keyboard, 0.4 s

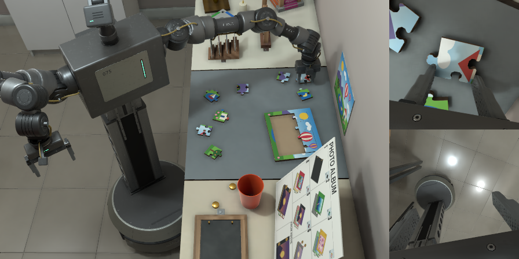R -551 1199 841, 0 100 0, -87 0 -49, 110. L 408 1642 1583, 0 100 0, 100 0 7, 56. Base. Camera 2557, -6 78 62, 100 8 0

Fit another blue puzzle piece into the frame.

L> a5 r11 s20 e10 x6
